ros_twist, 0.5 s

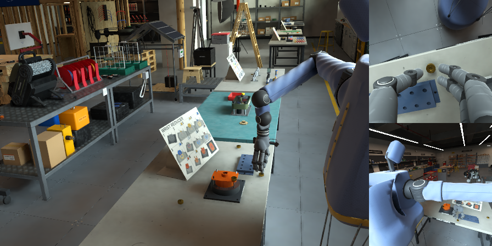R 435 -472 55, 0 0 -100, 28 96 0, 32, tips 0 -28 176, 15 27 178, -15 26 178. Base. Camera 282 1134 871, 31 -89 -33, -95 -31 -5

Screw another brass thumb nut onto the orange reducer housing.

twist: {linear: {x: 0.000, y: -0.001, z: -0.056}, angular: {x: 0.00, y: 0.00, z: 0.01}}
gripper: {position: 0.032}
thumb: {thumb_x: 0.000, thumb_y: 0.000, thumb_z: 0.000}
index: {index_x: 0.000, index_y: 0.000, index_z: 0.000}
middle: {middle_x: 0.000, middle_y: 0.000, middle_z: 0.000}
cmd_vel: {linear: {x: 0.000, y: 0.000}, angular: {z: 0.000}}
